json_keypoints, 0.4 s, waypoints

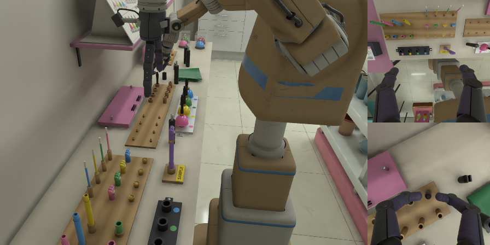R 491 -593 84, 35 -20 -92, -51 -86 0, 25, tips 0 -21 130, 0 20 130. L 342 225 409, 0 0 -100, 0 -100 0, 126, tips 0 75 146, 0 -74 147. Base. Camera 216 854 677, 7 -85 -52, -99 -10 3
{"right": {"points": [449.4, -569.0, 194.0, 502.2, -574.3, 84.1, 479.4, -612.6, 84.1], "thumb": [0.0, -20.8, 129.9], "index": [0.0, 20.3, 130.0]}, "left": {"points": [341.8, 224.5, 528.9, 341.7, 151.5, 408.8, 341.6, 297.6, 408.9], "thumb": [0.0, 74.6, 146.0], "index": [0.0, -74.0, 146.6]}, "base": [0.0, 0.0, 0.000]}

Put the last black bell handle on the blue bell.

{"right": {"points": [447.8, -568.7, 174.0, 499.4, -578.2, 64.7, 481.4, -608.6, 64.5], "thumb": [0.0, -14.8, 129.9], "index": [0.0, 16.3, 130.0]}, "base": [0.0, -0.1, 0.000]}
